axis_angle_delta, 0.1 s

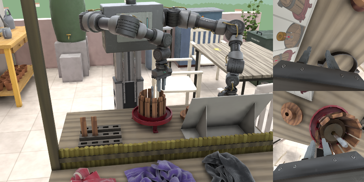R 336 105 196, 0 0 -100, 41 -91 0, 24. L 455 480 50, 0 0 -100, -99 -12 0, 48. Base. Camera 1662 -349 802, -89 21 -41, 23 97 -2

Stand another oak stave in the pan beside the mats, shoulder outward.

right position: 0.5 -1.5 4.8; rotation: 0.01 0.00 1.00 6.2
left position: 0.0 0.0 0.0
base: 0.0 0.0 0.0
